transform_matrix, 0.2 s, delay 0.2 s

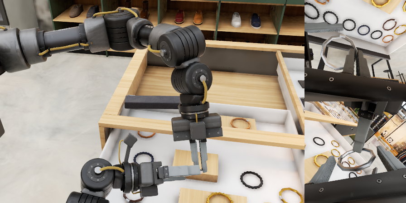R 631 121 242, 92 37 -13, 32 -51 80, 94. L 661 136 254, 19 -43 -88, 97 20 12, 6. Camera 643 -382 788, -15 81 -56, 98 18 -1
right matrix: -0.229 0.317 0.920 0.631 0.775 -0.512 0.370 0.121 0.588 0.798 -0.129 0.242; gripper: 0.094
left matrix: -0.123 0.973 0.194 0.661 0.881 0.197 -0.429 0.136 -0.456 0.118 -0.882 0.254; gripper: 0.006

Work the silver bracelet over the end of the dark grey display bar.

right matrix: -0.230 0.323 0.918 0.636 0.775 -0.510 0.374 0.123 0.589 0.797 -0.133 0.242; gripper: 0.091
left matrix: -0.123 0.973 0.194 0.661 0.881 0.197 -0.429 0.136 -0.456 0.118 -0.882 0.255; gripper: 0.000
